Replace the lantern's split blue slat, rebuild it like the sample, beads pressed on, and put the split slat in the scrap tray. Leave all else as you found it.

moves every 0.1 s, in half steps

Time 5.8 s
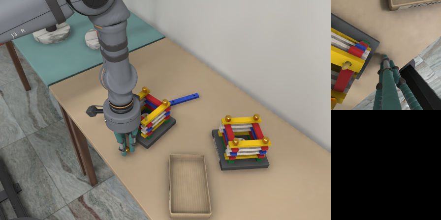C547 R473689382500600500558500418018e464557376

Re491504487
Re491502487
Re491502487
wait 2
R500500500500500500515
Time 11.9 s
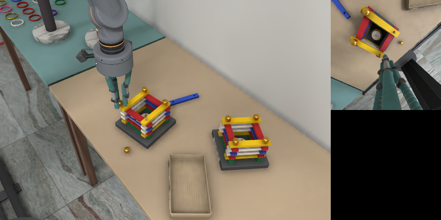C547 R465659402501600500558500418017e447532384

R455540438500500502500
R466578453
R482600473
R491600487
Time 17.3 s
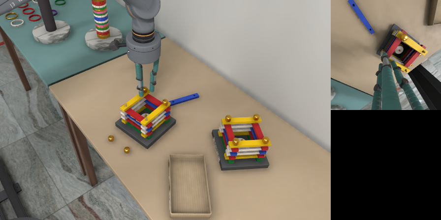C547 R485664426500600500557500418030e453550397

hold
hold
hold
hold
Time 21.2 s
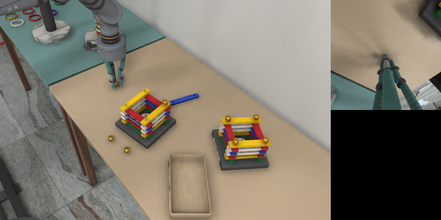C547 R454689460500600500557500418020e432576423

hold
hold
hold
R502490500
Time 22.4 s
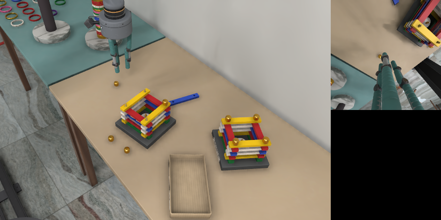C547 R464660451501600501557500418033e437549413

R570466426
R574480422
R576490421
R576496421
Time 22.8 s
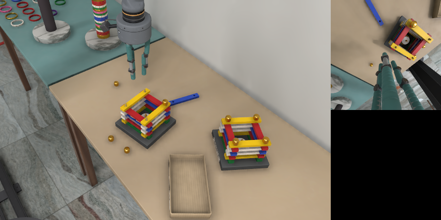C547 R480655435500600501557500418033e447545401

R576500421
R576500421
R574500424
R563504437
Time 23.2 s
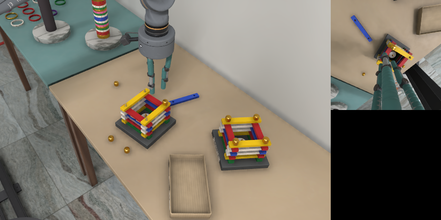C547 R496655418500600501557501418033e457547389

R541512458
R520514480
R506510496
R500506500
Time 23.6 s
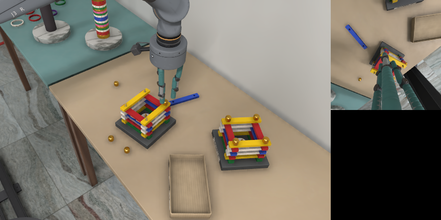C547 R502657412500600500557501418033e461550385

hold
hold
R500500502
hold
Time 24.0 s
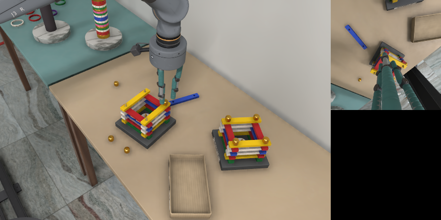C547 R502657412500600500557500418033e461551386

hold
R500508500
R500518502
R500526502
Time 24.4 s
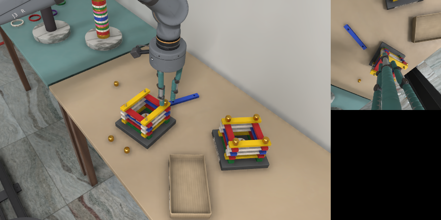C547 R502660412500600500557500418033e461552386

R500526502
R500520500
R500514500
hold
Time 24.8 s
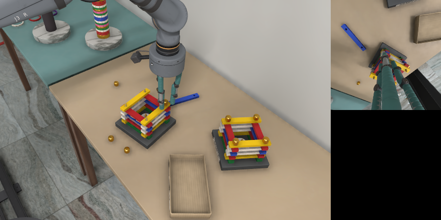C547 R502664412500600500557500418033e462555387

hold
hold
R500500500500500500476
hold
hold
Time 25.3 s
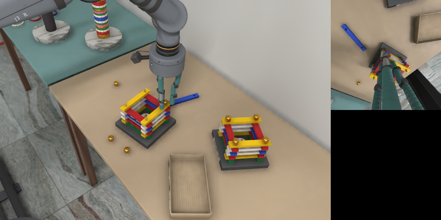C547 R502664412500600500557500418027e462555387

hold
hold
hold
hold
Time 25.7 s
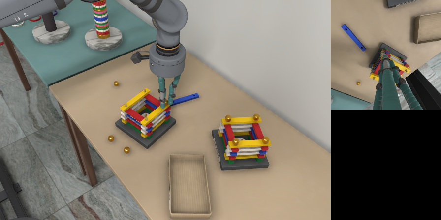C547 R502664412500600500557500418018e462555387

hold
hold
hold
R500494500
R500488500
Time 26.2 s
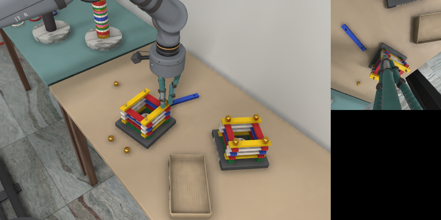C547 R502664412500600500557500418018e462555387

R500482500
R500480500
hold
R500498500
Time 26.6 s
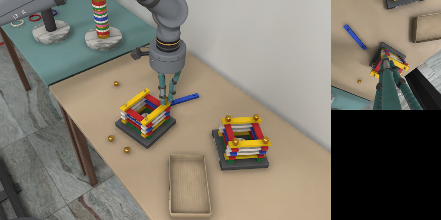C547 R502661412500600500557500418018e461553386

hold
hold
R502488496
R507480485
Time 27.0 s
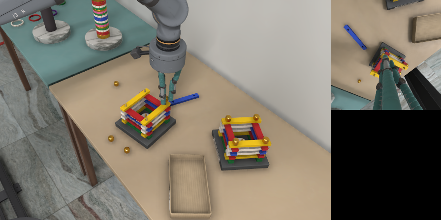C547 R502659412500600500557500418017e461552386

R522492454
R536514425
R541542414500500500500
R536566425
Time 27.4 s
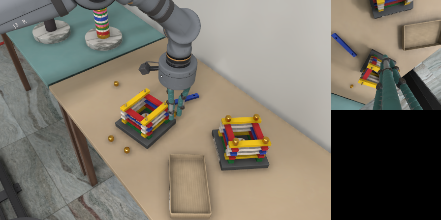C547 R509665396499600500558501418017e466554377

R526588448
R515598469
R507588487
R504570496
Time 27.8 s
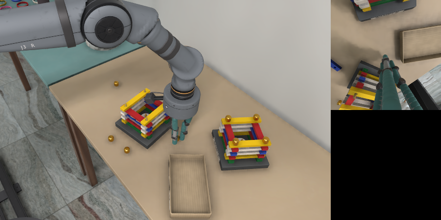C547 R512684390499600500558500418017e470571373

R502544502
R500526502
hold
hold
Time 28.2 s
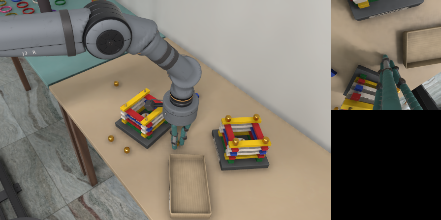C547 R513689390500600500558500418017e470578373

R500500500
hold
hold
R500500500500500500516
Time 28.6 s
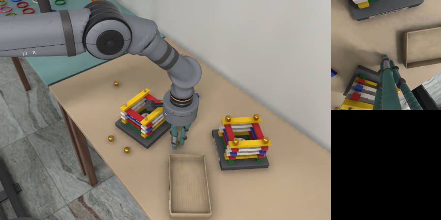C547 R513689390500600500558500418017e470578373

hold
hold
hold
hold
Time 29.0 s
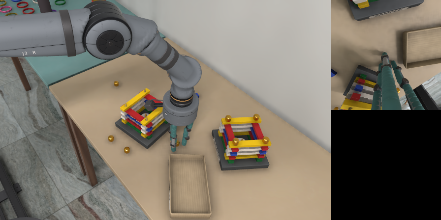C547 R512689390500600500558500418034e470578373

hold
R500498500500500500509
R500486500
R500472500500502500500
R498452502500510500500
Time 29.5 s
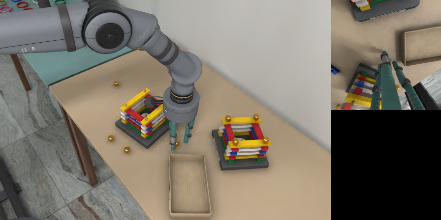C547 R512685390500600500556500417043e470574373

R496438502500520500500
R494434504500528500500
R491438507500532502500
R485444511500534502500
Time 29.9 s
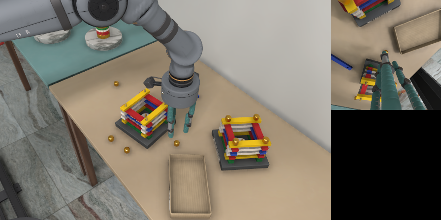C547 R511671391501600500537500407043e469560374

R481450514500534502500
R475456518498534502500
R472460520498534500500
R466468527500534500500e479460514
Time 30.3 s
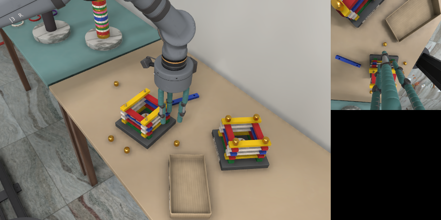C547 R505661396501600500511500401043e465550377

R460472531500534502500
R455480534500534502500
R451488538500532500500
R462502529500522500500
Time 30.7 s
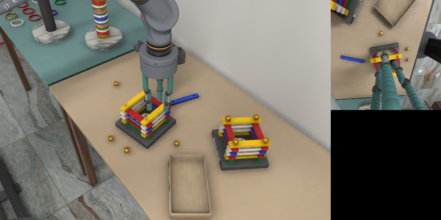C547 R495657403501600500487500401043e459542382

R479512516500512502500
R492514505
R498508502
R500502502500500500500
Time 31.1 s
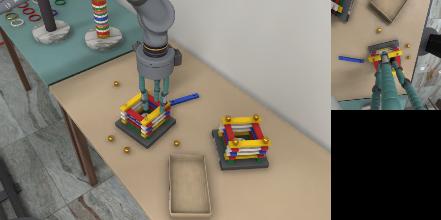C547 R494660404500600500484500401043e459543384

hold
R500500500
hold
R500502498
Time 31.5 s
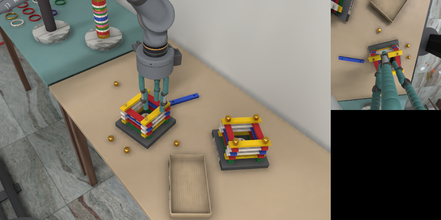C547 R494660404500600500483500401043e459543384

R500510500
R500518500
R500524500
R500528500
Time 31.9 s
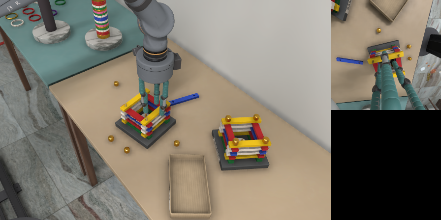C547 R494664404500600500484500401043e460546384

R500522500
R500514500
hold
R500502500
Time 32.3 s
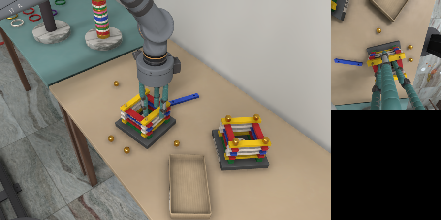C547 R494667404500600500484500401043e460548385

hold
R500500500500500500476
hold
hold
hold
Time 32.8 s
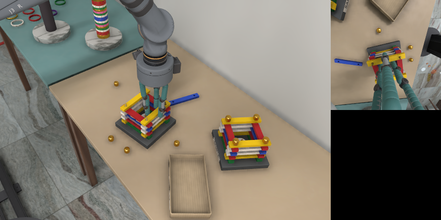C547 R494667404500600500484500401029e460548385

hold
hold
hold
hold
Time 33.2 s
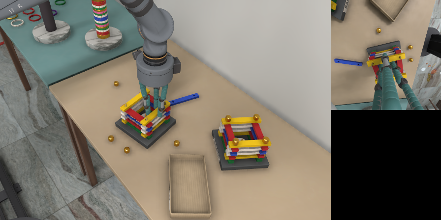C547 R494667404500600500484500401027e460548385

R500492500
R500480500
R500472500
R500468500
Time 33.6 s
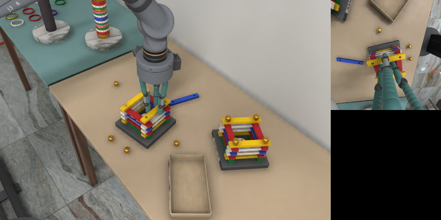C547 R494663404500600500483500401027e459545384

R500476498
R500488500
R500498500
hold
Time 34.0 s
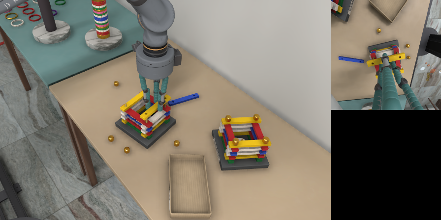C547 R494660404500600500484500401027e459543384

hold
R499494486500498500500
R497490468500494500500
R495490446500484500500
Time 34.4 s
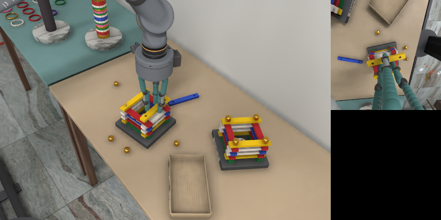C547 R493659400500600500487500401027e459541382

R492494428500474500500
R491498412500466500500
R490502401500464502500
R490516401498464502500
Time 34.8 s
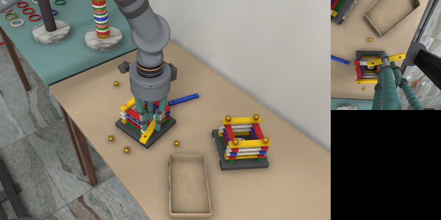C547 R491659380500600501513501401027e461535369

R490532408498464500500
R494550426498462500500
R495564446498462500500
R497578464500462500500
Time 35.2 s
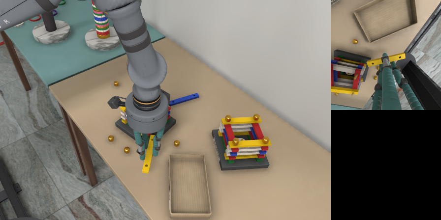C547 R490671365500600500541500409027e467541359

R498586476500464498500
R499580488500472498500
R500566496500480498500
R500544498500490498500
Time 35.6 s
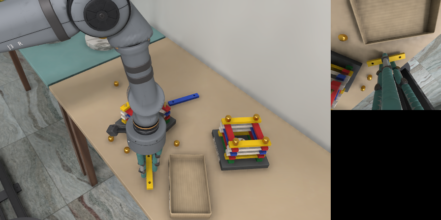C547 R490687363500600500557500418027e473556358

R500526498
R500510500500500500500
hold
hold
R500500500500500500516
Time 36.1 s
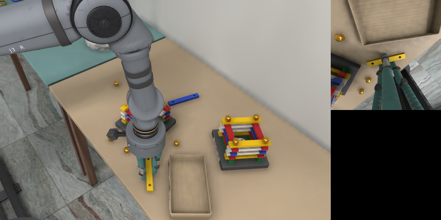C547 R490689363500600500558500418027e473559358

hold
hold
hold
hold
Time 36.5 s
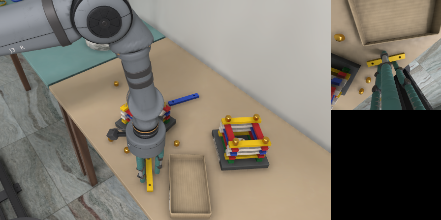C547 R490689363500600500558500418044e473559358

hold
R500498500
R500484500500502500500
R500466502500504500500
R499438508500514500500
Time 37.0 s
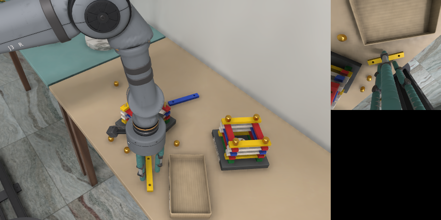C547 R490685363501600500557500418044e472555358

R496416518500524500500
R489410537500532502500
R485414555500534502500
R482430574500536502500
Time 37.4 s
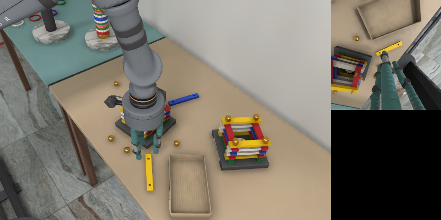C547 R488667370501600500537500407044e465539362

R481450584500536502500
R478466594500536500500
R476476602500536500500
R475486606500532502500
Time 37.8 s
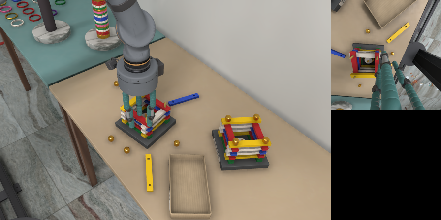C547 R483658390501600500511500401044e456533376

R475494606500530502500
R475500604502528500500
R476502600502526500500
R482508574502520500500
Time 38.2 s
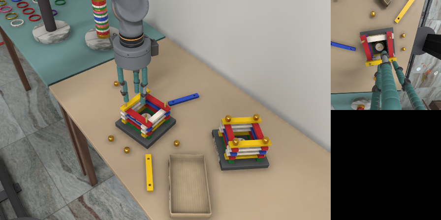C547 R478657413500600500489500401044e450536392

R490514543500512500500
R498512518
R500508504
hold
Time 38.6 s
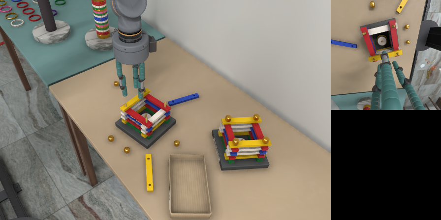C547 R476660419500600499483499401044e448539396

hold
hold
R500510498
R502518498
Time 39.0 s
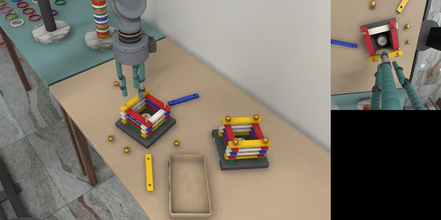C547 R476661419500600500484500401044e449540396

R502524498
R500526500
R500520500
R500514500
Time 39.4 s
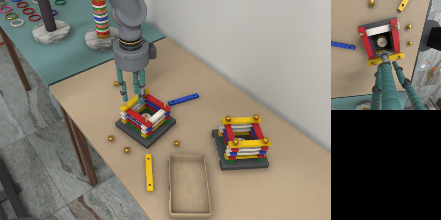C547 R476666418500600500484500401044e450544397

hold
hold
hold
R500500500500500500475
hold
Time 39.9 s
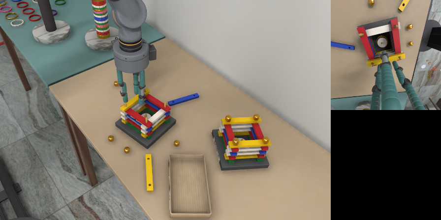C547 R476667418500600500484500401044e450544397

hold
hold
hold
hold
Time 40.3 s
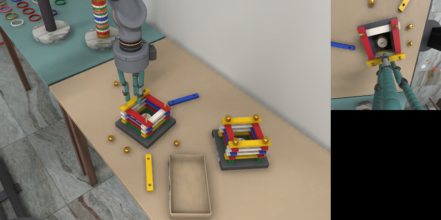C547 R476667418500600500484500401028e450544397

hold
hold
R500494500
R500480500
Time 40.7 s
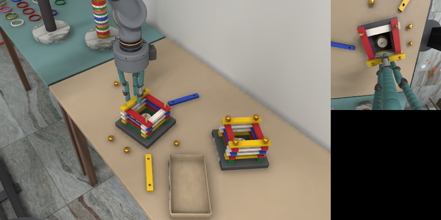C547 R476666418500600500484500401027e450544397

R500470500
R500468500
R500476500
hold
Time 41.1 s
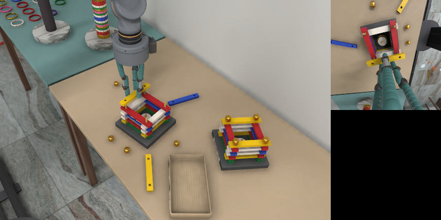C547 R476660418500600500484500401027e449539396

hold
hold
hold
R489494507502498500500
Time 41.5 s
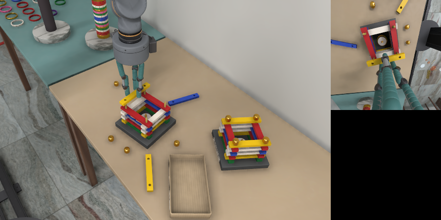C547 R476660418500600500484500401027e449539396

R477488516502492500500
R464490527500480500500
R453496534498470500500
R445506541498464500500
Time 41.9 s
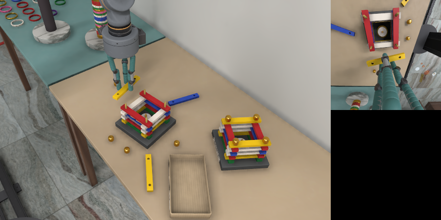C547 R468658425500600500501500400027e444536400

R442516545500464500500
R449534536500466500500
R464548525500468500500
R477558518502466500500
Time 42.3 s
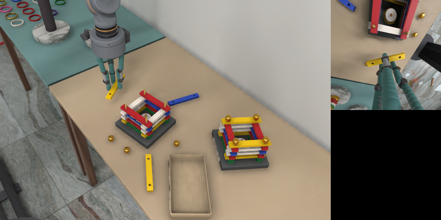C547 R458667432500600500527499404027e438541408

R487558511502466500500
R491564507500464500500
R494568504500464500500
R498566502502472500500
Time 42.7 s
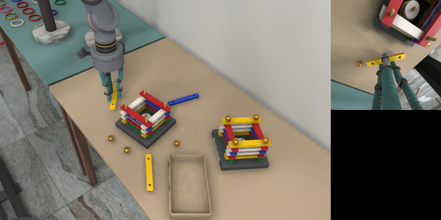C547 R456681433500600499552500415027e440553413

R500558500502480500500
R500540500
R498524500500496500500
hold
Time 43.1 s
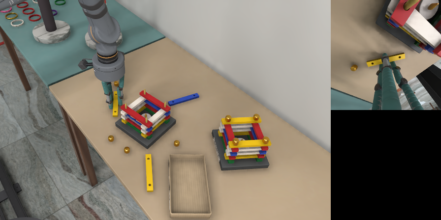C547 R456689433500600500558500418027e441561414

R500502500
hold
hold
R500500500500500500516
hold
